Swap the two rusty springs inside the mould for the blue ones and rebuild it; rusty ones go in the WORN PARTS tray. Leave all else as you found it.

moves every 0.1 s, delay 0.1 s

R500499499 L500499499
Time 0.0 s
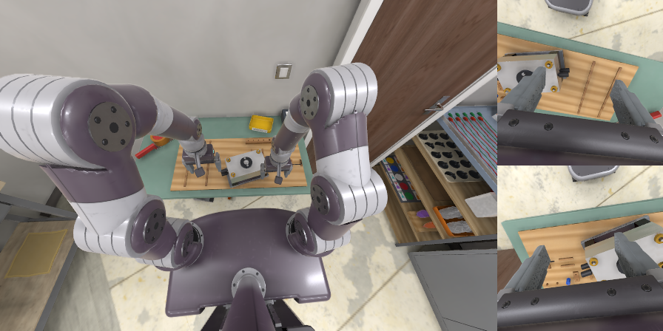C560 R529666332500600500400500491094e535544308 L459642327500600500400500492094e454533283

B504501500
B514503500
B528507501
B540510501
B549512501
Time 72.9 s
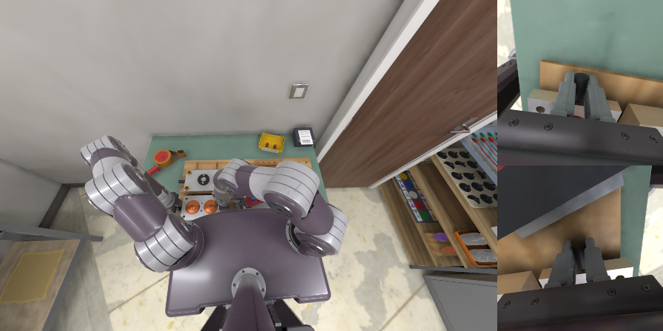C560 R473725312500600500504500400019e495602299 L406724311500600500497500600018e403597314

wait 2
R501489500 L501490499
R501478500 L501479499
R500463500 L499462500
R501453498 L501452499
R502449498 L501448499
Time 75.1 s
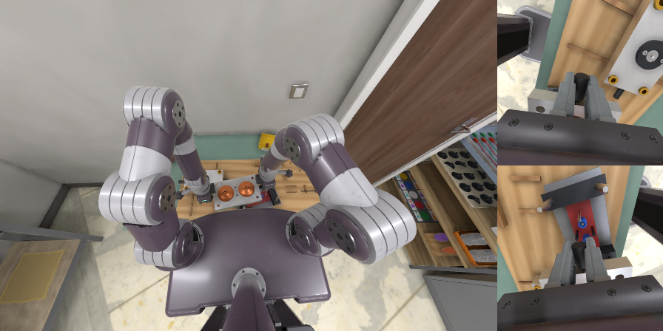C561 R520685326498600500523500403019e533564301 L455684311499600499477500597019e459558313

R543499512501496498500 L548497503501496498500
R538502510501496498500 L544500503502496498500
R525507506 L529505502
R511510502 L514508502
R501506500500500498500 L504504501501500498500
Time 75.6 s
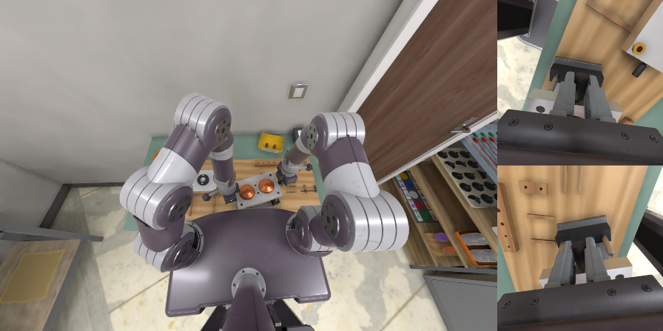C561 R542689332498600500532501405019e544566306 L480688312498600499469501595019e479561310

Re498503508 Le504502509
hold
hold
hold
R499499499500500499500 L502498501501500498500
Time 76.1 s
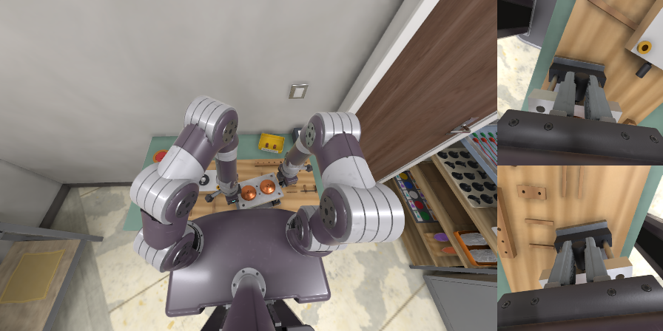C561 R544691333500600499532499405019e545568309 L482690312499600499469501595019e482564312

R499503499499500499500 L502502502500500498500
R498506499 L501504502500500498500
R498507499 L500505501
R498510498 L500508500
R498513498 L501512500
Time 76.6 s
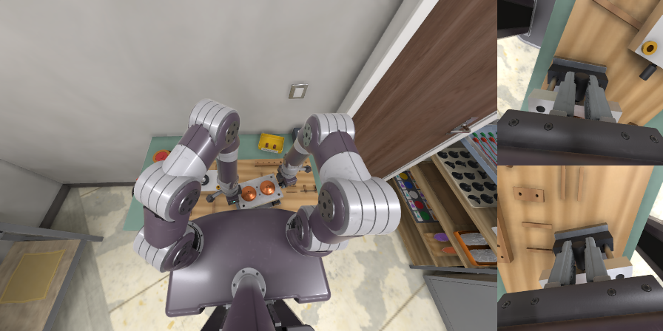C561 R544696333501600498532498405019e544572311 L482694313499600497469502595019e483568314

R499514498 L502513500
R499514498 L501513500
R499515498 L501514500
R499514497 L501514499
R499511498 L501511499
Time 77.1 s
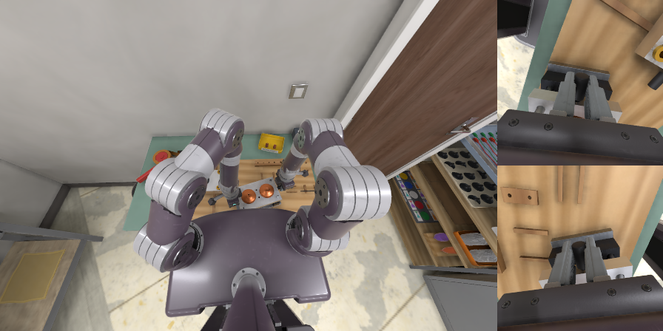C561 R544706333501600498532498405019e544581316 L482705313499600498469502595019e485579319

R499509497 L501508499
R499507498 L501505499
R499504498 L501503499
R499501498 L501500499
Le503506506
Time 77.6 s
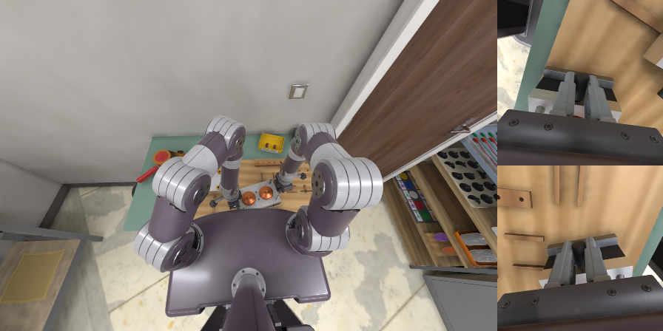C561 R544713333501600498532498405019e544587319 L482711313500600497469503595019e486586321

hold
hold
R499503498500500500524 L501501499501500499524
R499501498 L501499499
R499499498
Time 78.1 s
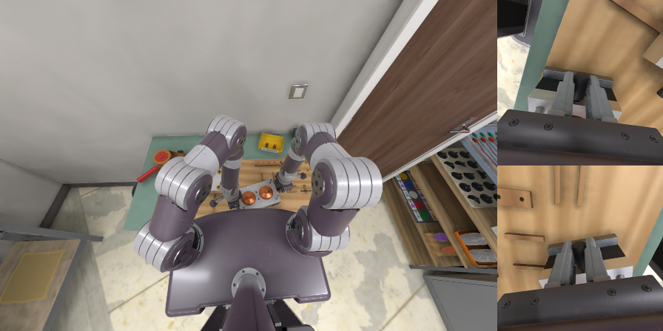C560 R544713333501600498532498405031e544587320 L482712314500600498469502595036e487586323

R499497499 L499497499
R499497499
R500496499 L499496499
R500489499 L499489499
R499480499501501500500 L499480499
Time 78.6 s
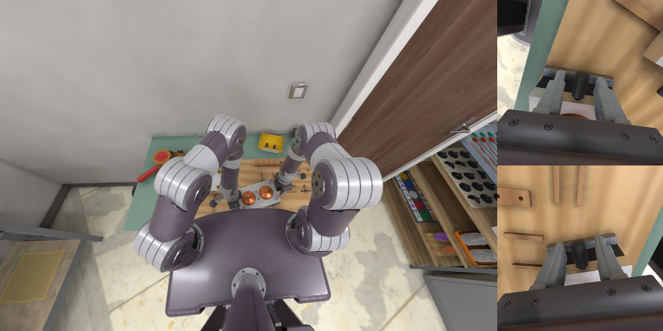C560 R544712333501600498532498405043e544587320 L482711313501600499469502595043e486585322

R499469499 L500469499
R499459499 L499460499501500500500
R496456499500500500500 L496456500
R491458500501500501507 L491458502500501501507
R477471503500502501500 L477471509500503501500
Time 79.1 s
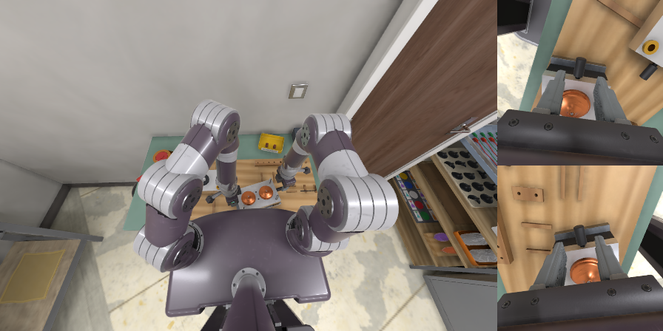C560 R543695333500600500531500405043e543571312 L481693314501600500469500595043e481567316

R464486507499504500507 L463486516500504500514
R457495510499504500500 L455495520500504500500
R455498511500504500506 L453499520500504501506
R456499509500505500500 L455499520500505501500
R457499508500505501507 L456499519500505500507
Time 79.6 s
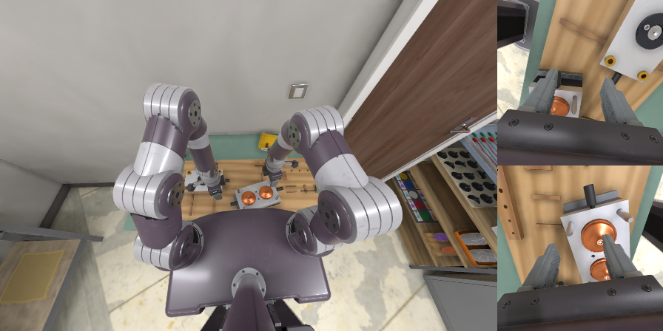C560 R526687337501600500525500403063e534566309 L462685322500600500475500597063e461559317

R457499507500505501500 L456499518500504500500
R457499508500505501507e479510501 L456499519500504500507e479501503
R457500509500505501500 L455498522501505500500
R456500508499504501506 L454497522501505500506
R456499509500504501500 L455498521500505500500
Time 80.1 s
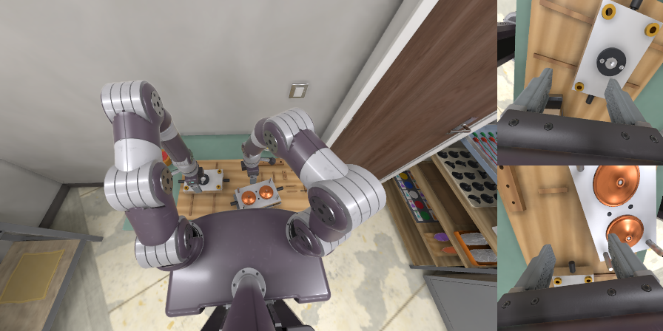C560 R502686343501600500516500401077e521569310 L438684332500600500484500599077e441559320

R457499508500505501507 L455500519500505500507
R457500508500505501500 L456501519501504501500
R458504508500504501504 L457503519501504501504
R463515507500504501500 L463514516500504501500
R471527506500503501500 L471526513500503501500
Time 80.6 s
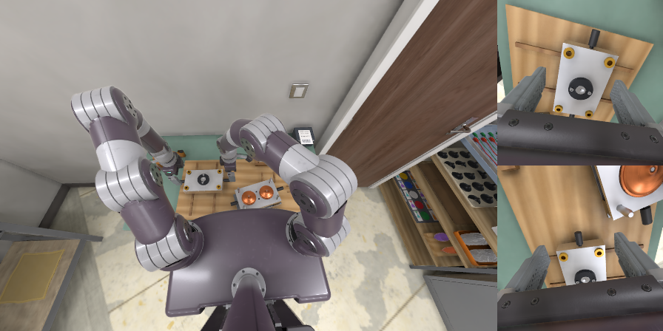C560 R479686348501600500507500400094e508576313 L414684344501600500493500600094e425563319

R484537503500502501500 L483536508
R494540501 L494540502
R500534499 L500534499501501501500
R501523498 L501523498
R502512498501500501500 L501511498
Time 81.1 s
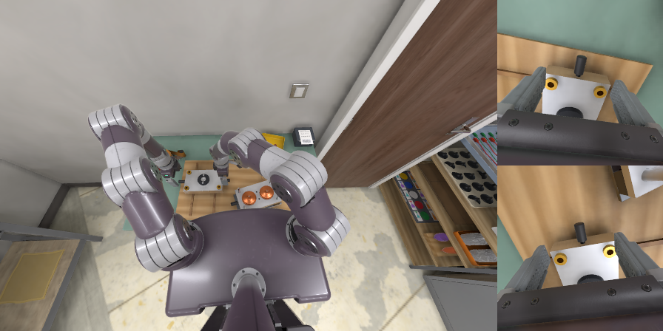C561 R471703349501600499504499400094e501593317 L406701347501600499496501600094e418581325

hold
R501500499
L502499499
hold
R501499499 L501499499
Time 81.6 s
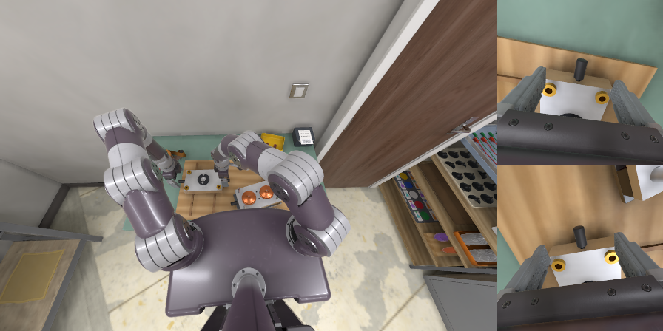C560 R471707349500600500504500400094e500596317 L406706347500600500496500600094e417583326

R501504499500500500478 L500504499500500500478
R501512498 L500512499
R502521498500500500460 L500520499500500500460
R502528499500499500466 L500527499500500500466
R502527499 L500526499
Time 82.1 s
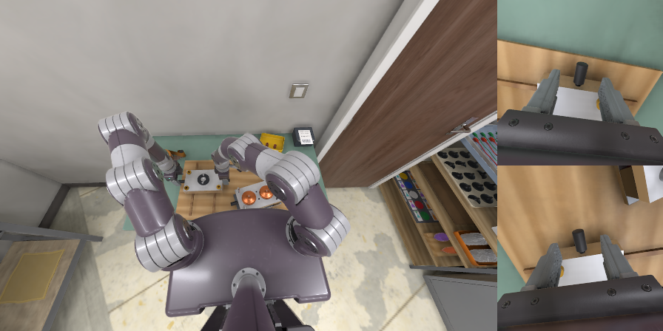C560 R471713349500600500504500400045e500600318 L405711347501600500496500600052e416588327

R501519499 L500519499
R502510499 L501510498
R501503499
R501499499
hold
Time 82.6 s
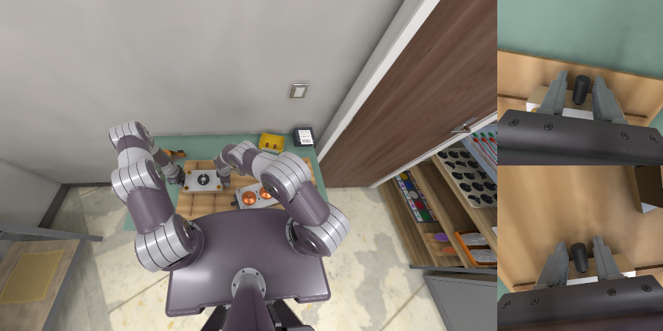C561 R471722349501600500505499400038e499609319 L405720347501600500496500600038e415597328

R501499499500500501463 L501499500500500501462
hold
L501499499500500500500
R501499499
hold
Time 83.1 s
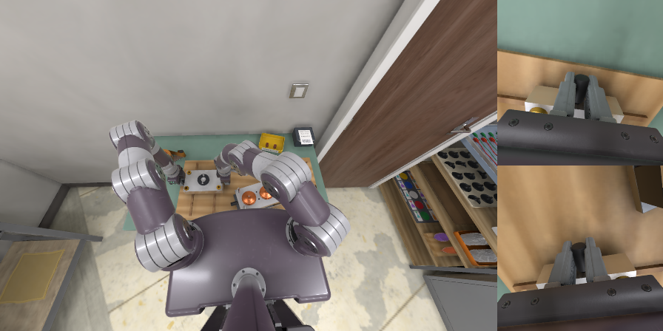C561 R471722349500600499505500400019e499608319 L405720347500600500497500600018e415597328

hold
R501490499 L501490499
R501480499 L501480499
R500464501501500500500 L500463501
R501452499 L501451500
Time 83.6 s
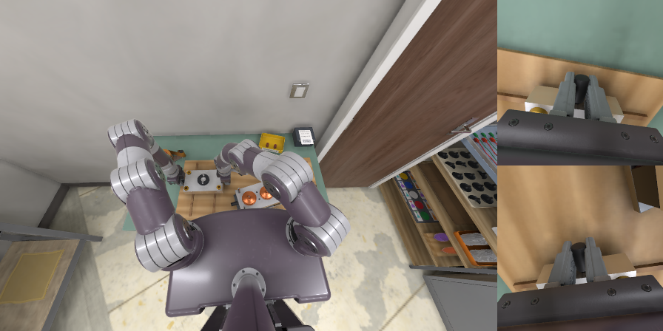C561 R472721348500600499505499400019e500606318 L406719346500600499496501600019e416594327

R502448498 L501447499
R502443498 L502442499
R503443499 L503442500
R507449499 L507448499
R518459496500498500500 L518458492500498500500
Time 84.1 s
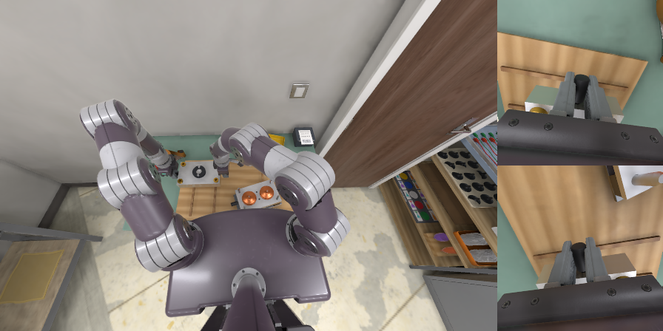C561 R472694348500600500505500400019e504584314 L406693346500600499496501600019e420572321

R529467493500497500500e521475492 L530466487501497500500
R539479490500496500500 L539477482501496500500
R543488490500496500500 L544486480500495500500
R543493490500496499500 L545492480500495499500
R543495490500496498500 L544494480500495499500
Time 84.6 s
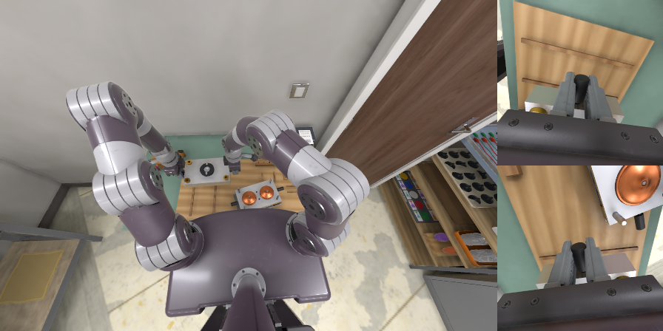C561 R486682345499600500510500400019e515570309 L420680340499600500491500600019e432558315

R541495490500496498500 L544494480500495499500
R542495489500496498500 L544493480500495499500
R543495489500496498500 L545493479500495499500
R543496489501496499500 L546493479500496500500
R543496489501496498500 L545493480500496500500
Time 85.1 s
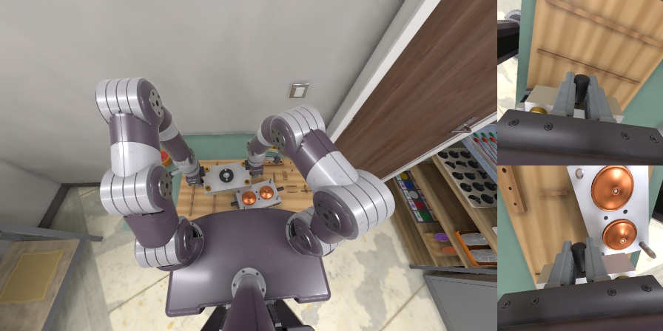C561 R511682340499600500520500402019e527565307 L446681328500600500481500598019e448555315

R542496490500496498500 L545493481500496500500
R542496490500496498500 L545493481500496500500e539495484
R541496489500496498500 L544495481501496500500
R539498489500496497500 L542497481501496500500
R535501489500497497500 L538500483501496500500
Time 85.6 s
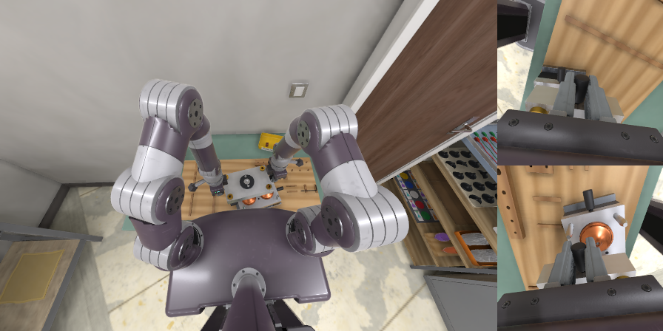C561 R533682335498600500528501404019e539561305 L470680317500600499472501596019e468554310

R523506493500498497500 L525505489
R510510496 L511509495501499499500
R501505498 L502505499
L498496499
hold
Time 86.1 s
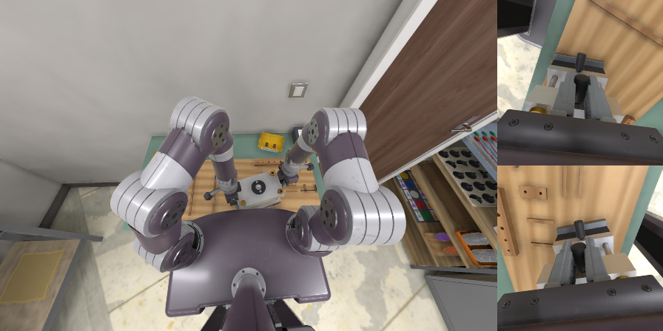C561 R543687333499600500531500405019e544565308 L481686313499600499469501595019e477560306

R500495498500500499500
hold
R500495499
L500495500
R499499499 L500498499
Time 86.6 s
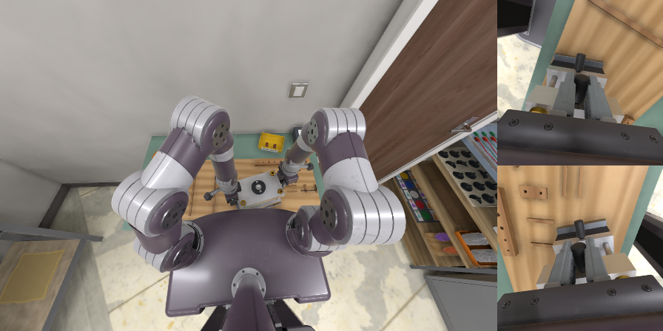C561 R543687333499600500532500405019e544565308 L481686313499600499469500595019e478559307

R499502498 L500501498
R499504498 L500503498
R499505499 L500504499
R499508498 L500506499
R499510498 L500509499
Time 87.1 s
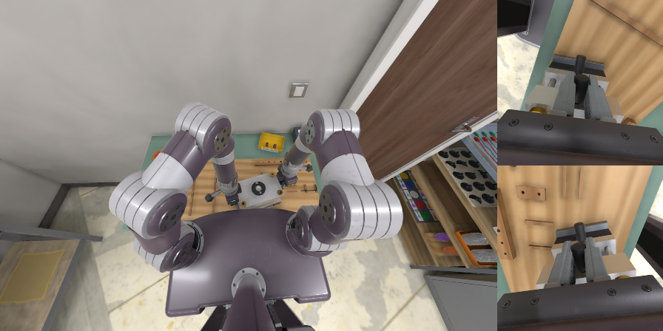C561 R544692333500600500532500405019e544568310 L482690313499600500469500595019e478564306

R499512498 L500511499
R499512498 L499511499
R500511498 L500509498501500499500
R500507498 L500505498
R500504498 L500502498
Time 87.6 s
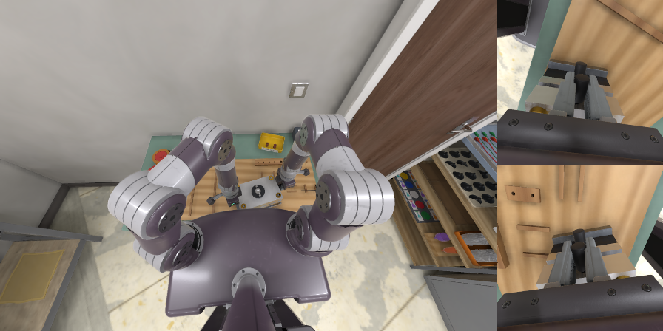C561 R544701332500600500532500405019e544576315 L482700313499600500469500595019e479573306

R500502498 L500501498
R500501498
hold
hold
R500503498500500500524 L500502499500500500524
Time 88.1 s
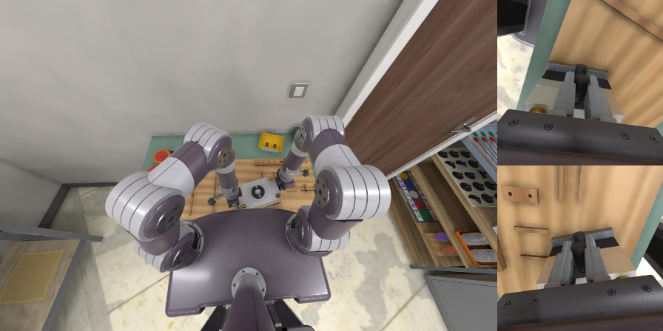C560 R544704333500600500532500405019e544578317 L482702313500600500469500595019e478576306

R500501498 L500500499
R500499498 L500498499
R500497499
L499498498
R499496498501500500508 L499496498500500500508
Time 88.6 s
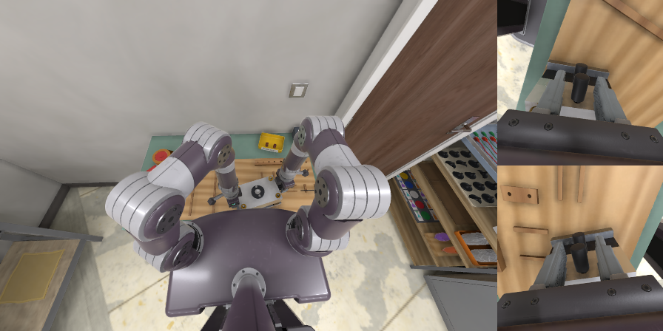C560 R544704333500600500532500405043e544578317 L482702314500600500469500595043e478576306

R499489498 L499490498
R500481499500500500518 L499482499500500500518
R500471499 L500471499
R499463499500500500517 L500463500500500500517
R499459498 L500460499
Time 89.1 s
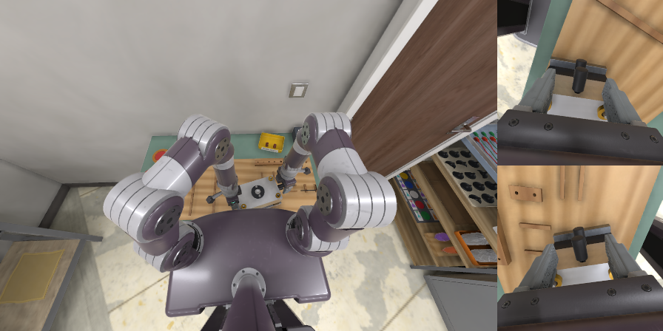C560 R544696333500600500532500405069e544571313 L482694314500600500469500595069e478568306

R499459498499500500508 L499461499500500500508
R500468499 L499469499
R500478500 L499478499
R499488500 L499489499
Re499494506 Le507496511
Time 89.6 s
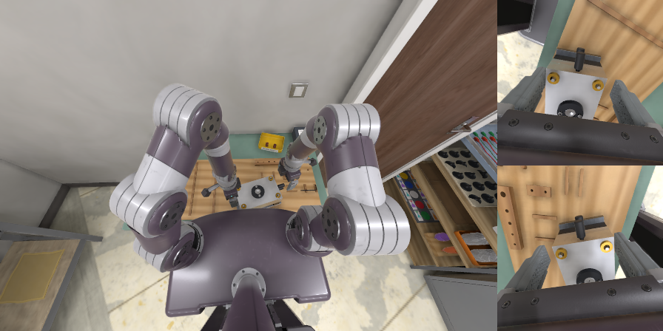C560 R544678333500600500532500405094e545557303 L482676314500600500469500595094e476550304

Le508498511
Le508498511
Le508498511
Le507498511
Le507498511
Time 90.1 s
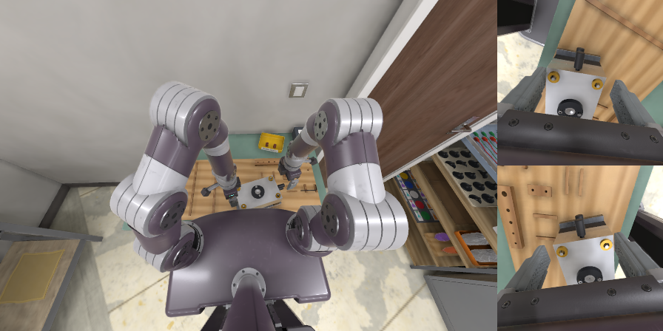C560 R543677333500600500532500405094e544556305 L482675314500600500469500595094e475549303

R499499498 L499500498
Le507498511
R499499499 Le507498511
Le506497510
hold
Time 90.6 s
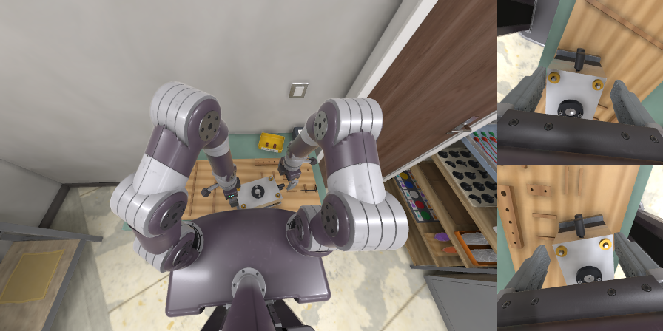C560 R543677333500600500532500405094e544556305 L481675314500600500469500595094e476550303

hold
Le499500496
R499499498 L499499498e499500497
Le499500497
hold
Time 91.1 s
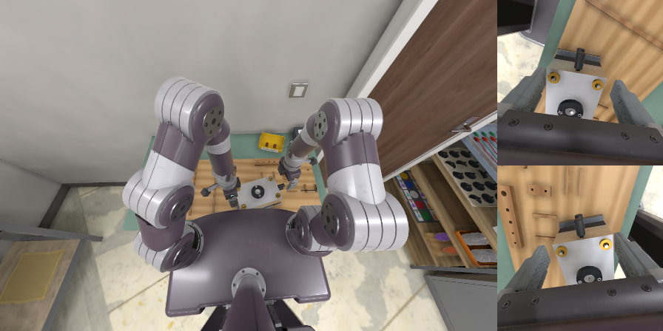C560 R543677333500600500532500405094e544556304 L481675313500600500469500595094e477549305

hold
hold
hold
hold
hold
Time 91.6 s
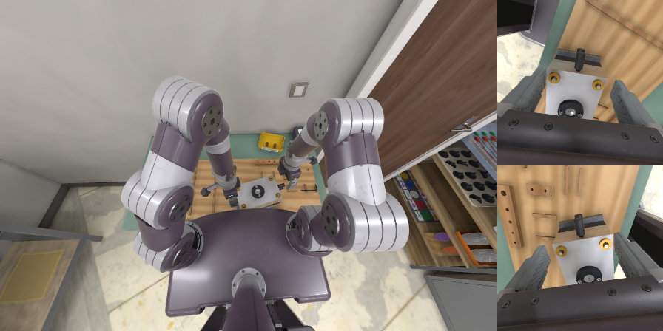C560 R543676333500600500532500405094e544555304 L481674313500600500469500595094e477549305

hold
hold
hold
hold
hold
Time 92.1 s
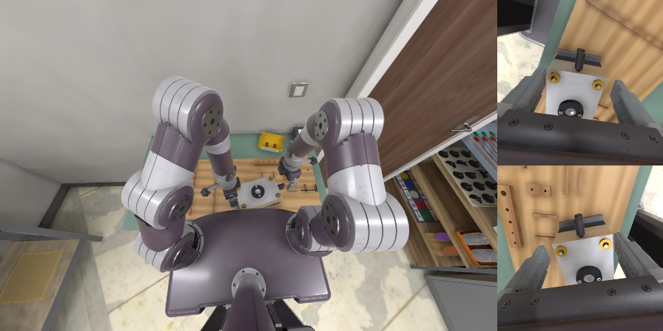C560 R543676333500600500532500405094e544555304 L481674313500600500469500595094e477549305

done
